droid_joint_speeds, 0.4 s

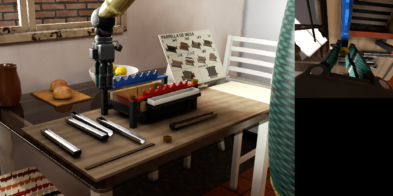R joints 125 -5 4 77 0 -48 116, 895 -132 165, 0 1 -100, -94 34 0, 23. Torso joints 626. Base. Camera -75 756 515, 62 -73 -30, -76 -65 2

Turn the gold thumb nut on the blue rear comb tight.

[0.00, 0.00, 0.00, 0.00, 0.00, 0.00, 0.00, 0.70, 0.000, 0.000, 0.000, 0.000]
